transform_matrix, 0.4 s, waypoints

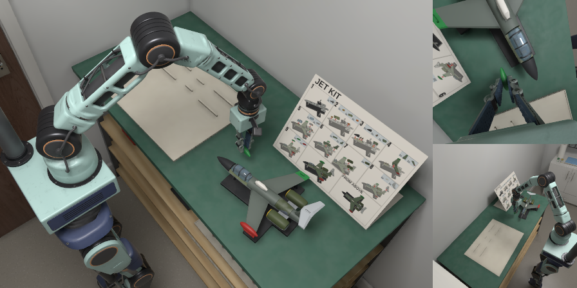R 518 -169 99, -1 1 -100, -99 13 1, 15. Base. Camera -74 -754 1203, 38 47 -80, 78 -62 0
matrix: -0.125 -0.992 -0.006 0.518 -0.992 0.125 0.007 -0.169 -0.006 0.006 -1.000 0.099; gripper: 0.015
base: 0.000 0.000 0.000

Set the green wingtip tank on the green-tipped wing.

matrix: 0.099 -0.995 -0.002 0.579 -0.995 -0.099 0.001 -0.303 -0.001 0.002 -1.000 0.105; gripper: 0.012
